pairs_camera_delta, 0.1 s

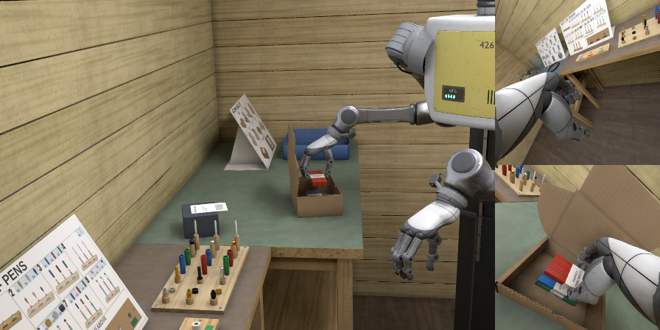R 242 38 2052, 2 96 28, -100 3 -3, 43, tips 14 20 134, 25 79 135, 7 80 135, -11 80 131. L 356 216 1252, -4 97 24, 88 -8 46, 61, tips 12 -12 134, 25 -89 135, 7 -90 135, -11 -90 131. Base. Camera 720, -5 -96 -27

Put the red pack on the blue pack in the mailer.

R: position x=-4 y=+21 z=+5 grip=-15 thumb thumb_x=-1 thumb_y=+26 thumb_z=-6 index index_x=-1 index_y=-14 index_z=-3 middle middle_x=+0 middle_y=-6 middle_z=-2 ring ring_x=+0 ring_y=-3 ring_z=+0 | L: position x=+0 y=+0 z=+0 grip=+1 thumb thumb_x=+0 thumb_y=+0 thumb_z=+0 index index_x=+0 index_y=+0 index_z=+0 middle middle_x=+0 middle_y=-1 middle_z=+0 ring ring_x=+0 ring_y=+0 ring_z=+0 | base forward=+0 left=+0 turn_left=+0.0
